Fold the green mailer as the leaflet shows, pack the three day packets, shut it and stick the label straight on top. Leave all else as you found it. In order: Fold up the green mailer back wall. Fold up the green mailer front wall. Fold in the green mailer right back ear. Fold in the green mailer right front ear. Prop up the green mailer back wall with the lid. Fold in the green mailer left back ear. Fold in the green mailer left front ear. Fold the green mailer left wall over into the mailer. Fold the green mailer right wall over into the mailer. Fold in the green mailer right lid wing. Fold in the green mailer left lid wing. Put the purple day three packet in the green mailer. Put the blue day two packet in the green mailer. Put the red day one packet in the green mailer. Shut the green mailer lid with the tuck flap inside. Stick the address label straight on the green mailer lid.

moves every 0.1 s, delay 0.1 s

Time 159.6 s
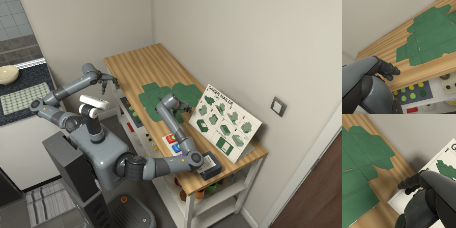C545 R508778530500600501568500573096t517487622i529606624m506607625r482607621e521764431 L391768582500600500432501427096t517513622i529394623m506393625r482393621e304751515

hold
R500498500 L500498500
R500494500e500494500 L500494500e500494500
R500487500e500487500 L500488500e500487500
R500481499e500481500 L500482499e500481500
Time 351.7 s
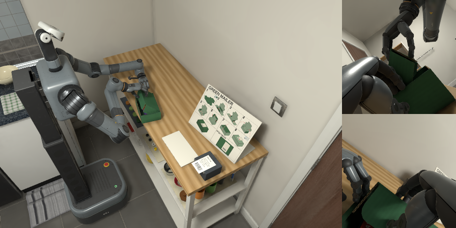C545 R443778574542590513586456527038t518521624i526575625m506575625r485573621e422764474 L446795601525566429480575563025t516473623i525433625m506431625r487459567e359755615

R492523493505500486500t499501500i500498500 Lm500514494
R495516497503500491500t499499500i500499500 L499508501m500515494
R499508499
Rt499499500 Lm500515494
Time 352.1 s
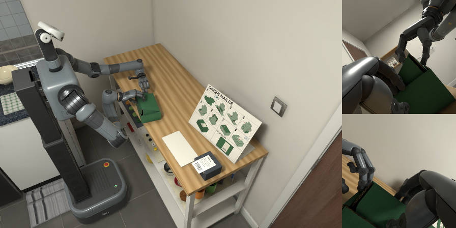C545 R440785572557580518576440523038t517520624i526574625m506575625r485572621e420765471 L447795601525566429480575563024t516473623i525434625m506431625r487459567e359755615

R502502500i500500499
Li500499500m500516494
hold
R500502501499500502500i500500501m500501500
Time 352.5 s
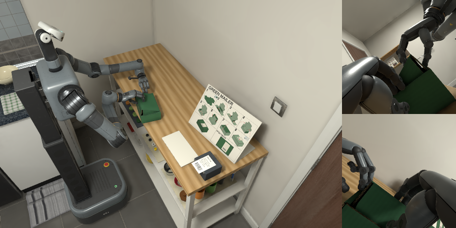C545 R440786572557580518577440523039t517519624i526575624m506575625r485572621e420765471 L447795601525566429480575563024t516473623i525434625m506431625r487459567e359755615

R496504500497500508500m500500499e500500500 Lm500517494
R494506498496500513500t500499500i500501500m500501500r500501500 L499504503
R494505498496500514500t501498500i500501499m500501500r500502500 L497495507
R495505497495500514500t501499500i500499499m500499500r500501500 L495486513
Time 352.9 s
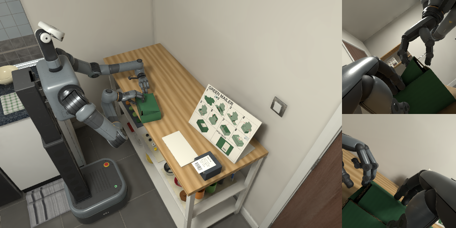C545 R438787571546587514584451526042t516519624i526576625m506577624r485573621e419766471 L447795601524566429479575563023t516473623i525433625m506434625r487459567e358755615

R495505495495500514500t500498500i500501500m500499500r500501500 L494479519m500501500e491495513
R495505492496500512500t500495500i500504500m500503500r500505500 L494480518m500489504e494493512
R496506490497500510500t500490500i501510501m500509500r499513500 L497489510m500487505
R497509489498500508500t500496500i500503501m500504500r499506500
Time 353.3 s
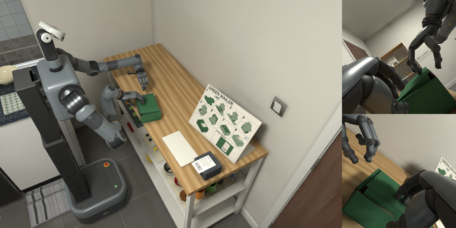C545 R435789569531595509590468528046t517516624i526578624m506579625r485575621e418767469 L444788608524567430478574563019t516473623i525433625m506442622r487459567e355754619

R498512491t500494500i501506500m500507499r499508499 L500500500m500496501
R499511494499501502500t500495500m500505500 L500500500
R499506497m500505500
Ri500502500m500503500
